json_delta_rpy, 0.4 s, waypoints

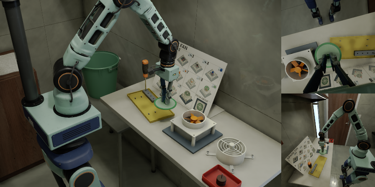R 467 -70 133, 0 0 -100, -2 100 0, 15. Base. Camera -381 -992 955, 51 67 -54, 80 -61 0

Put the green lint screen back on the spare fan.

{"arm": {"position": {"x": 23.1, "y": -93.1, "z": 16.9}, "rotation": {"roll": -0.3, "pitch": -0.3, "yaw": 0.0}, "grip": 0.00}, "base": {"forward": -0.2, "left": 0.1, "turn_left": 0.0}}
